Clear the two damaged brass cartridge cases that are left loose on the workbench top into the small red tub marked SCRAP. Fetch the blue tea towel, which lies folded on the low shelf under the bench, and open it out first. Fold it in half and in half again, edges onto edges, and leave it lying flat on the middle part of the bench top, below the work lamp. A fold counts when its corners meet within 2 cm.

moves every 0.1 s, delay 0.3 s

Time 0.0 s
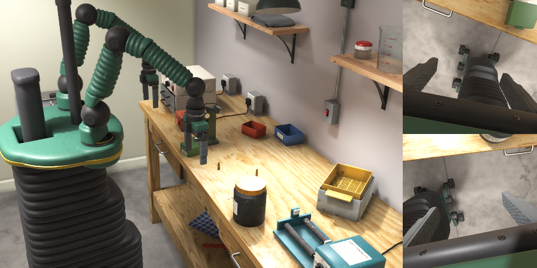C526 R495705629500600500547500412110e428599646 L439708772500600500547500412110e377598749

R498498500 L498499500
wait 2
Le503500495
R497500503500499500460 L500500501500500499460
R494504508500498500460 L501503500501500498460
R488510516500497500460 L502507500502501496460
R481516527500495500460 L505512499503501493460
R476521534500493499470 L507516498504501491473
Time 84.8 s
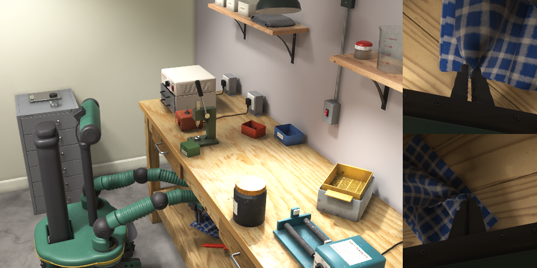C526 R534906803523590536531529409003e446832749 L497915820508600502576496436008e414835822

hold
hold
R492500496499505501500 L493498502500501500500
R484502492499509502500 L484497504500503500500
R476502488499513504500 L476495506500505501500
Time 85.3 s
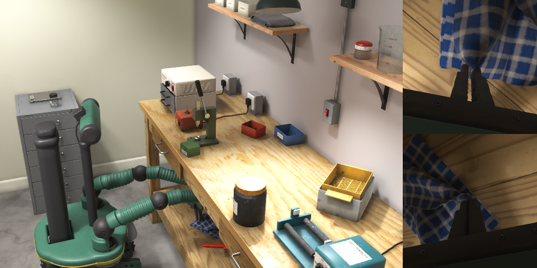C526 R534907803523590536531529409003e446832749 L497913820509600502576495436008e413833822

R470504483499516506500 L470496507500506501500
R466505482498518506500 L467496508500506501500
R464504481498518506500 L466495509500506501500e481471511
R462503481498518506500 L464495510500506502500
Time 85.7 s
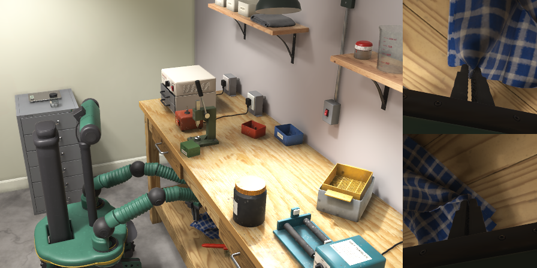C526 R527908799524592532516529405003e440820748 L489913822508600502573496432008e407821823

R460502479498518506500 L462494510500506502500
R456499477498517506500 L458493510500506502500
R453496475498517507500 L454492511500506502500
R451494474498517507500 L452491512499506502500
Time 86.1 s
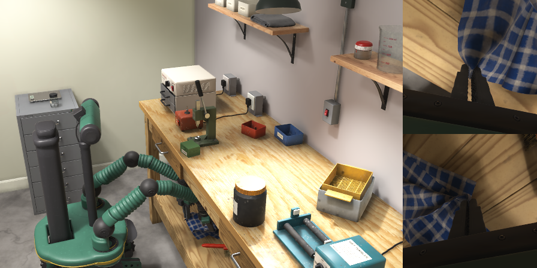C526 R511910791524594523488527404003e430807748 L475911826507600502566497425008e398808827

R450494473498517507500 L452491512499506502500
R449494473498516506500 L452492511500506502500
R449493473498516506500 L451492512500505502500
R449493474498516507500 L451491512500505502500
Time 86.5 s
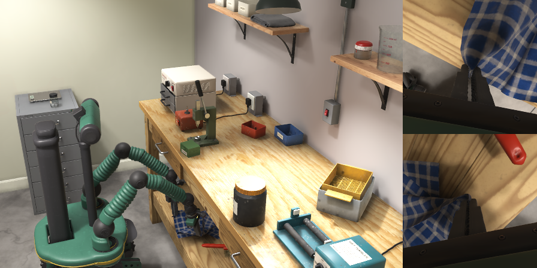C526 R491909780521596516462523411003e416796747 L456909831506600500559497420008e384797830

R450493474498516507500 L452491512500506502500
R450493473498516507500 L452491512500506502500
R449492474498516506500 L452490512500505503500
R451487475498516506500 L454485511500505503500
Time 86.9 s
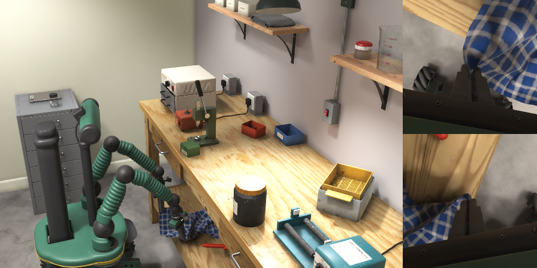C526 R470907769516598510439518422003e401788743 L435905836504600500552498415008e368789830

R455479477498516506500 L458477510500506502500
R469465483498513506500 L470464508500505501500
R482452490498509505500 L483452504500503502500
R492445495499506503500 L493445502500502502500
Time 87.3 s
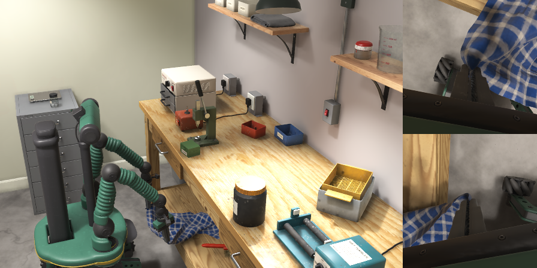C526 R449903758510599505421511439003e383784735 L415901840502600500545499411008e351784827

R498443498499505502500 L498442501501501501495
R500442499499504502500 L500442501501501501500
R500442499498504503500 L500442500500501502500
R500442499498504503500 L499442500500502501500
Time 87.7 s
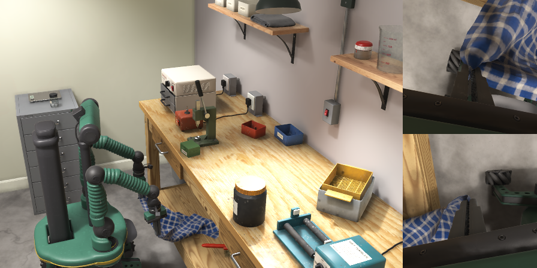C526 R442883754506600503414507450003e369784729 L409881842501600500541499409008e336784823

R500442499499504502500 L499442501
R499442499499504502500 L500442501500501501500
R499442499499504502500 L500442501500501502500
R500443499499504502500 L500444501500501501500
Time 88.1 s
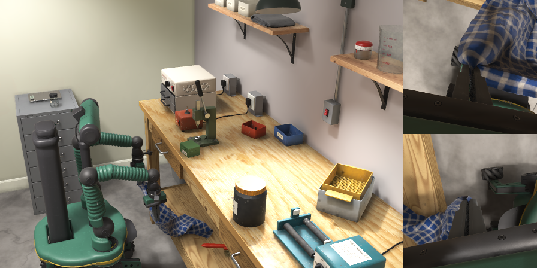C526 R442860754503600501410503456003e366784728 L408857842501600500538499408005e332784822

R500446499499503501500 L499446500500501501500
R500458499499502501500 L500458500500501501500
R500472499499502501500 L500472501
R500485499 L500485501
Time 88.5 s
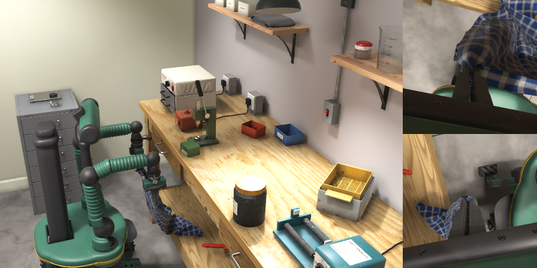C526 R441836754501600501407502462003e369784729 L408834842500600499537499407005e335784823

hold
hold
hold
hold
